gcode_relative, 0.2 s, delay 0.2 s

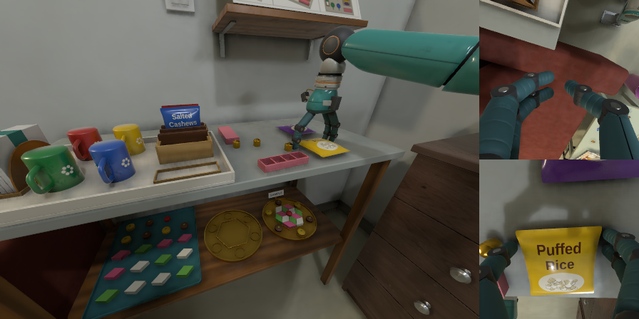R 547 -377 15, 3 0 -100, 7 -100 0, 108, tips 0 -62 145, 12 62 147, -12 64 146. L 419 401 205, 1 0 -100, -97 -24 -1, 13, tips 0 16 146, 12 -14 147, -12 -14 147. Base. Head -18 28. Camera 187 -28 193, 84 -27 -47, -31 -95 0

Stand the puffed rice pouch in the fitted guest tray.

T1 G91 G1 X-0.1 Y0.0 Z0.7 A-0.1 B0.1 C0.0 S96.0
T1 M100 (index) 0.0 -2.8 0.0
T1 M100 (middle) 0.0 -3.8 0.0
T2 G91 G1 X0.0 Y0.0 Z0.0 A0.0 B0.0 C0.0 S12.9
